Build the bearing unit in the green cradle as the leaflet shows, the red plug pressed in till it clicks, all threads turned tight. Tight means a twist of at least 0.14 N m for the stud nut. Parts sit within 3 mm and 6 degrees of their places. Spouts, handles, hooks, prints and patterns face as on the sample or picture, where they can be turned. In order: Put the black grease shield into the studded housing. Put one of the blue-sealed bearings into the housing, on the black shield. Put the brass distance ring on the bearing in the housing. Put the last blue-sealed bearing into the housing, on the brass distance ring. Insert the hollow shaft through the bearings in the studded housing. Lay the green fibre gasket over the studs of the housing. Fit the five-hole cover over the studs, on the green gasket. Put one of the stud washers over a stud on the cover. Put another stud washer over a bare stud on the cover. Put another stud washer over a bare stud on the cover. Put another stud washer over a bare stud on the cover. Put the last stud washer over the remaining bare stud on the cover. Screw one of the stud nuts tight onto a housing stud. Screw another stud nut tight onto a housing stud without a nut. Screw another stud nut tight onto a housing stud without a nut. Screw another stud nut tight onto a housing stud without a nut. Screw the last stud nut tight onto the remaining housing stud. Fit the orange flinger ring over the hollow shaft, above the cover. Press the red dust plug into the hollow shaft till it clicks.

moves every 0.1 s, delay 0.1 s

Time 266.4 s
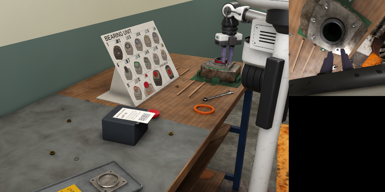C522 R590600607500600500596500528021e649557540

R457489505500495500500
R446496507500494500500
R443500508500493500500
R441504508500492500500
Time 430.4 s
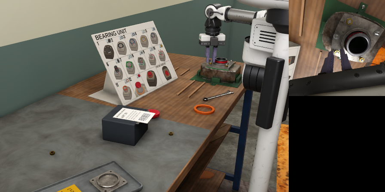C522 R574604616501600500598499518019e635551550

R500500500499445500500
R500500500499445501500
R500500500500445501500
R500500500500445500500
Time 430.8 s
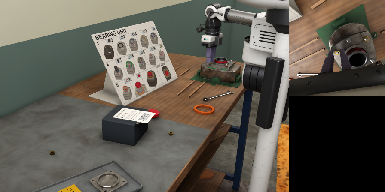C522 R574604616501600499559500581019e635554550

R500500500500445500500
R500500500500445500500
R500500500500445500500
R500500500500445500500
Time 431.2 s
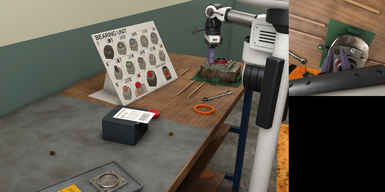C522 R574604616501600500487500599019e635557551

R500501500499448500500
R500503500499466500500
R500505500500486500500
R500504500
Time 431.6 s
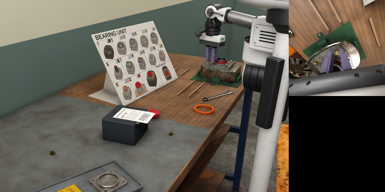C522 R575604616501600499429501570019e635559551

hold
hold
R500500500500500500492
hold
hold
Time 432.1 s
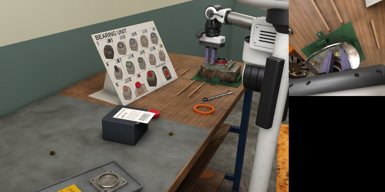C522 R575605616501600500427501569019e635559551

hold
hold
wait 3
R500500500500521500500
R500500500500543500500
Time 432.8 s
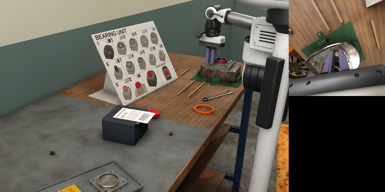C522 R575605616501600500427501568013e635559551

R500500500500554500500
R500500500500555500500
R500500500500555500500
R500500500500555500500e499496500
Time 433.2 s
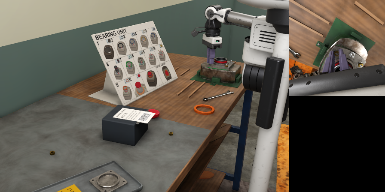C522 R574606616501600500483501599013e635557551

R500500500500555499500
R500500500500555499500
R500500500501555500500
R500500499501555500500
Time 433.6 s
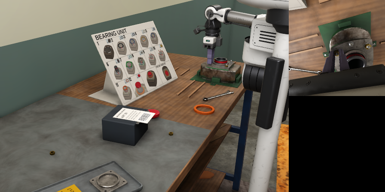C522 R574606616501600499556500583013e635555551

R500500499500555500500e500496499
R500500499500555500500
R500500499500555500500
R500500499500555500500
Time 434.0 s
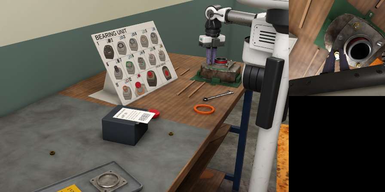C522 R575606617501600500598499521013e635553550

R500500499499555500500
R499500499499556500500
R499500499500556499500
R499500499500555499500
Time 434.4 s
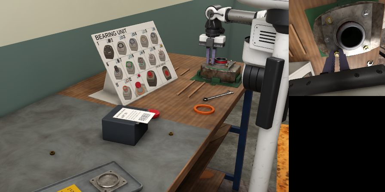C522 R575606616500600500585499448013e635549549

R499500499500555500500e498493499
R499500499500555500500
R499500499500555500500
R499500500500551500503
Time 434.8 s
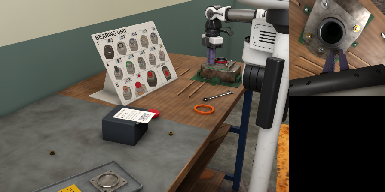C522 R575606616501600500526500403013e634546548

R499500500500534500500
hold
hold
hold
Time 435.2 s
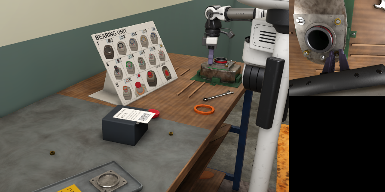C522 R575606616501600500477500403013e633543548

hold
hold
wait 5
R501501500
hold
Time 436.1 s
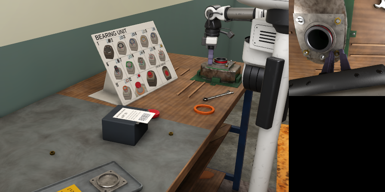C522 R575606616501600500477500403016e633543548

hold
hold
R500496500500500500503
R500494500500497500500
R500495500500479500500
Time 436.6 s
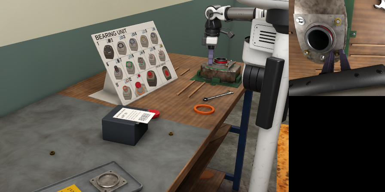C522 R575605616501600500478500403016e633543548

R500498500500460500500
R499500500500448501500
R499500500499445501500
R500500500499445500500
